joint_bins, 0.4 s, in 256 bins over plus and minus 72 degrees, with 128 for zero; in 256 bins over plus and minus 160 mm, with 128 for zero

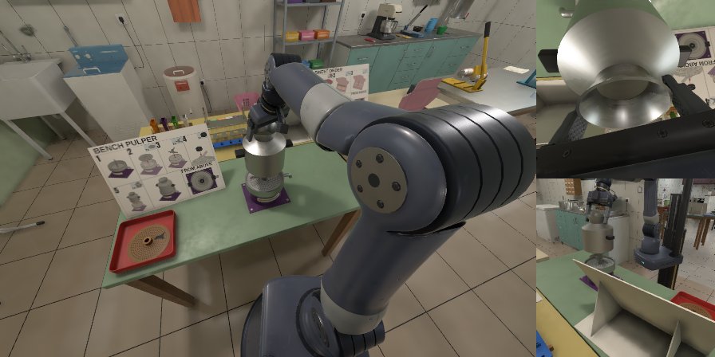R joints -20 18 72 7 67 160, 529 200 332, 34 25 -91, -62 79 -2, 93. Torso joints 431. Camera 19 158 675, 66 3 -75, 5 -100 0

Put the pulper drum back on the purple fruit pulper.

128 130 141 129 113 126 185 128
